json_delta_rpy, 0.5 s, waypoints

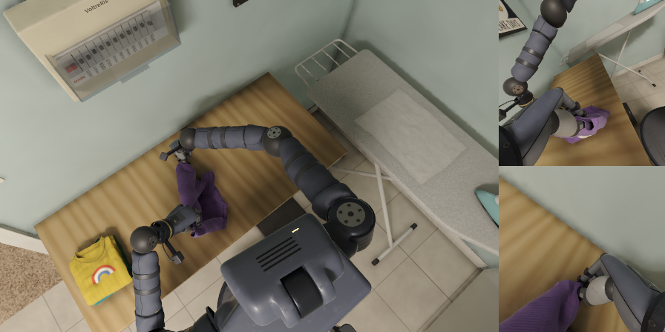R 651 -48 51, -28 12 -95, 96 7 -27, 0, tips 15 37 125, 21 51 126, 3 46 124, -13 47 122, -28 49 110. L 376 55 175, -9 -17 -98, -23 96 -14, 0, tips 13 -42 125, 22 -49 125, 6 -52 126, -13 -47 122, -27 -49 109. Base. Camera 81 70 1266, 30 -24 -92, -62 -78 0

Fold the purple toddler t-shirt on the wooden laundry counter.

{"right": {"position": {"x": 0.2, "y": -0.4, "z": -0.3}, "thumb": {"thumb_x": 4.6, "thumb_y": 35.4, "thumb_z": -17.5}, "index": {"index_x": -1.9, "index_y": -21.8, "index_z": -9.9}, "middle": {"middle_x": 1.8, "middle_y": -6.7, "middle_z": -3.8}, "little": {"little_x": -0.4, "little_y": 0.8, "little_z": 0.0}}, "left": {"position": {"x": 3.0, "y": 62.3, "z": -41.3}, "rotation": {"roll": -5.8, "pitch": -3.5, "yaw": 2.8}, "thumb": {"thumb_x": 6.7, "thumb_y": -34.5, "thumb_z": -18.5}, "index": {"index_x": -3.0, "index_y": 20.5, "index_z": -10.5}, "middle": {"middle_x": -0.7, "middle_y": 11.6, "middle_z": -6.3}, "ring": {"ring_x": 0.0, "ring_y": 0.1, "ring_z": 0.0}, "little": {"little_x": 0.1, "little_y": 0.0, "little_z": 0.0}}}
